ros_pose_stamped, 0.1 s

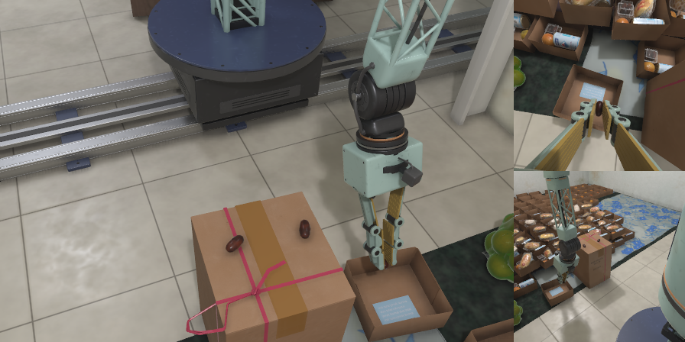R 764 17 145, 36 1 -93, 2 -100 0, 16. Camera 1204 -461 977, -64 29 -72, 38 92 3
pose: {position: {x: 0.7637, y: 0.0166, z: 0.1454}, orientation: {x: -0.983, y: -0.012, z: -0.183, w: 0.001}}
gripper: {position: 0.0155}

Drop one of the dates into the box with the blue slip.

pose: {position: {x: 0.7698, y: 0.0314, z: 0.0984}, orientation: {x: -0.981, y: -0.003, z: -0.192, w: -0.001}}
gripper: {position: 0.0140}
